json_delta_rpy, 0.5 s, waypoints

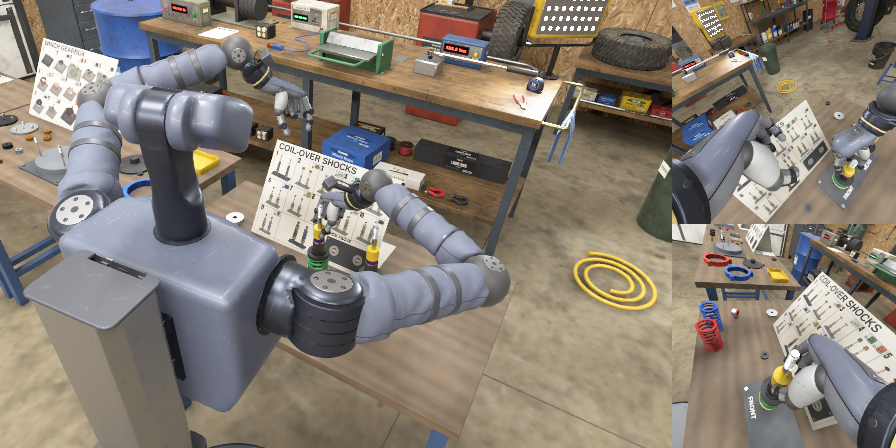R 486 -29 973, -27 26 -93, 70 71 0, 14, tips 15 26 124, 16 65 125, 7 45 63, -10 43 56, -22 41 51. L 581 81 1182, -20 -35 -92, -86 50 -1, 28, tips 15 -17 124, 15 -77 125, 6 -43 74, -10 -40 66, -21 -39 59. Base. Camera -372 -400 1687, 75 29 -60, 39 -92 5

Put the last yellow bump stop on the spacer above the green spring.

{"right": {"position": {"x": 0.0, "y": -0.2, "z": -0.7}, "grip": 0.25, "thumb": {"thumb_x": 0.2, "thumb_y": -7.0, "thumb_z": 0.2}, "index": {"index_x": 0.0, "index_y": 8.4, "index_z": 0.4}, "middle": {"middle_x": 0.0, "middle_y": -0.5, "middle_z": 2.5}, "ring": {"ring_x": 0.0, "ring_y": -0.4, "ring_z": 0.8}, "little": {"little_x": 0.4, "little_y": 0.0, "little_z": 0.1}}, "left": {"position": {"x": 0.1, "y": -0.2, "z": 0.0}, "thumb": {"thumb_x": 0.1, "thumb_y": 0.2, "thumb_z": 0.0}, "index": {"index_x": 0.0, "index_y": -0.1, "index_z": 0.0}, "middle": {"middle_x": 0.0, "middle_y": -0.5, "middle_z": -0.6}, "ring": {"ring_x": 0.0, "ring_y": 0.1, "ring_z": 0.0}, "little": {"little_x": 0.3, "little_y": 0.0, "little_z": 0.1}}, "base": {"forward": 0.1, "left": 0.0, "turn_left": 0.0}}
